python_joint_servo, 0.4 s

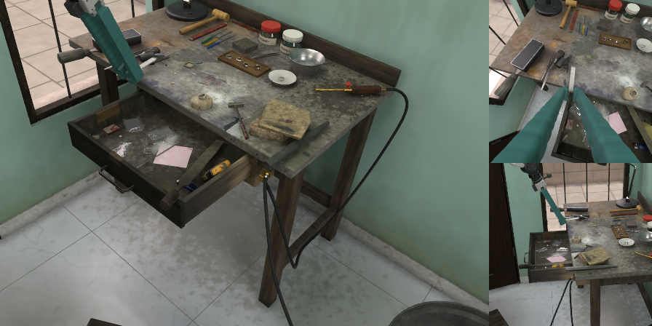R joints -64 21 104 -9 30 17, 487 813 811, 25 34 -90, 81 -59 0, 15. Torso joints 179. Camera 679 -368 1486, 11 75 -65, 99 -8 8
arm.servo_j([-1.122, 0.372, 1.820, -0.159, 0.522, 0.303])
arm.gripper.move(0.015)
torso.move(0.179)

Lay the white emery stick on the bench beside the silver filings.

arm.servo_j([-1.122, 0.369, 1.817, -0.158, 0.526, 0.303])
arm.gripper.move(0.012)
